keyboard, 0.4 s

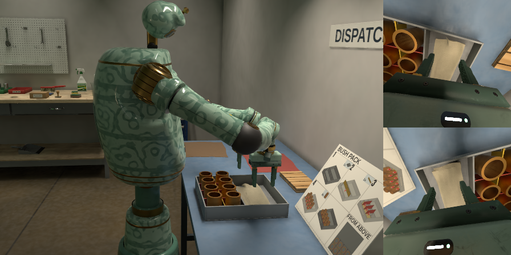R 278 513 1196, 1 100 0, -99 1 -10, 60. L 247 513 1385, 0 100 0, 99 0 12, 60. Base. Camera 634, 0 24 97, 100 -1 0

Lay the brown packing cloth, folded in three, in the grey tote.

L> a48 r7 s14 q9 x11
